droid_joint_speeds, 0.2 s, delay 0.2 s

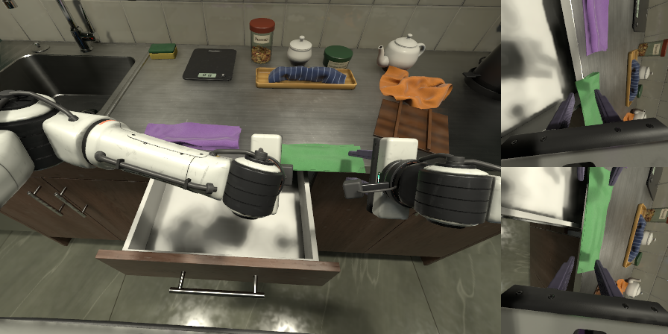R joints 82 61 -103 138 27 -74 0, 474 -216 936, 70 1 -71, 71 -1 70, 50. L joints 78 15 -97 118 29 -88 12, 472 -34 935, 70 -17 -70, 71 0 71, 50. Torso joints 381. Base. Head 3 52. Camera 145 4 1343, 61 3 -79, 5 -100 0

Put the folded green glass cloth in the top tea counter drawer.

[-0.04, -0.03, -0.01, -0.11, -0.03, 0.08, -0.02, 0.61, -0.03, -0.02, -0.02, -0.10, -0.04, 0.08, -0.02, 0.61, 0.000, 0.000, 0.000, 0.00, 0.00, 0.00]
